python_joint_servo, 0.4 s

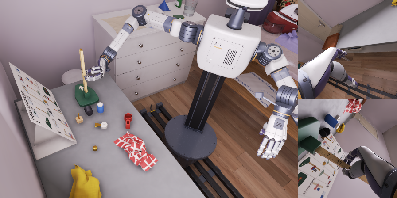R joints 99 107 -127 94 57 29 -66, 480 -652 174, 82 -57 -2, 57 82 -3, 17, tips 14 28 124, 23 61 125, 6 60 125, -10 43 56, -22 42 51. L joints 54 42 -29 112 46 -102 37, 570 256 244, 0 0 -100, -100 0 0, 96, tips 15 12 123, 21 -106 124, 4 -106 125, -13 -107 122, -28 -104 102. Torso joints 695. Base. Camera 1274 -51 991, -68 -20 -70, -37 92 10
right.servo_j([1.730, 1.868, -2.222, 1.642, 0.999, 0.508, -1.160])
right.gripper.move(0.017)
right.move_thumb(0.014, 0.028, 0.124)
right.move_index(0.023, 0.061, 0.125)
right.move_middle(0.006, 0.060, 0.125)
right.move_ring(-0.010, 0.043, 0.056)
right.move_little(-0.022, 0.042, 0.051)
left.servo_j([0.942, 0.740, -0.504, 1.951, 0.807, -1.783, 0.637])
left.gripper.move(0.096)
left.move_thumb(0.015, 0.012, 0.123)
left.move_index(0.021, -0.106, 0.124)
left.move_middle(0.004, -0.106, 0.125)
left.move_ring(-0.013, -0.107, 0.122)
left.move_little(-0.028, -0.104, 0.102)
torso.move(0.695)
base.move(0.000, 0.000, 0.000)

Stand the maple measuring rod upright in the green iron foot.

right.servo_j([1.730, 1.871, -2.224, 1.645, 1.000, 0.508, -1.162])
right.gripper.move(0.036)
right.move_thumb(0.015, 0.021, 0.124)
right.move_index(0.023, 0.072, 0.125)
right.move_middle(0.006, 0.071, 0.125)
right.move_ring(-0.010, 0.040, 0.060)
right.move_little(-0.021, 0.039, 0.055)
